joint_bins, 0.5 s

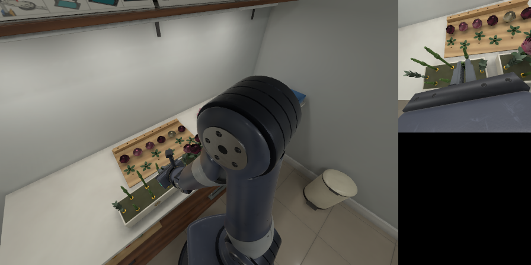R joints -42 22 131 0 -23 0, 361 270 194, 57 51 -64, 67 -74 0, 7. Torso joints 548. Base. Camera 20 145 774, 69 -8 -72, -11 -99 0

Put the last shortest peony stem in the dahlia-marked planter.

124 163 137 128 84 128 0 128 128 128 128
